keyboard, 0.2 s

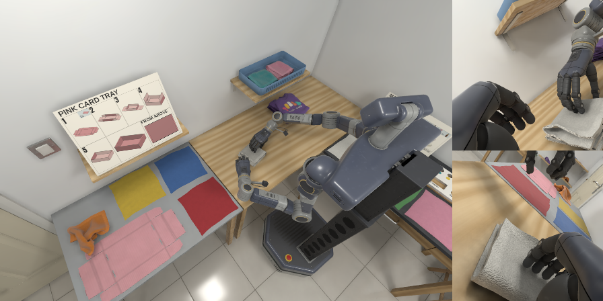R 233 1200 874, -23 96 -17, -69 -29 -66, 57, tips 15 11 124, 21 83 125, 4 84 125, -13 82 121, -27 83 110. L 139 1105 686, 10 81 58, 10 57 -81, 35, tips 15 -22 124, 21 -72 125, 4 -72 125, -13 -73 122, -28 -75 109. Base. Camera 1225, 2 81 58, 100 -2 0

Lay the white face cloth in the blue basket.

R> a2 s2 k1 j1 x20 thumb 1 10 -1 index 0 -5 0 middle 0 -4 0 ring 0 -2 0 little 0 -1 0
